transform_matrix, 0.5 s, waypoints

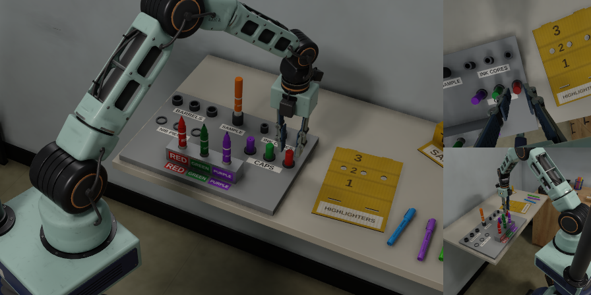R 591 -68 82, 1 0 -100, 32 -95 0, 32. Base. Camera -453 -878 1270, 52 52 -67, 71 -70 0
matrix: 0.947 0.322 0.012 0.591 0.322 -0.947 -0.001 -0.068 0.011 0.005 -1.000 0.082; gripper: 0.032
base: 0.000 0.000 0.000

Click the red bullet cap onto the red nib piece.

matrix: 0.947 0.322 0.014 0.591 0.322 -0.947 -0.001 -0.068 0.013 0.005 -1.000 0.058
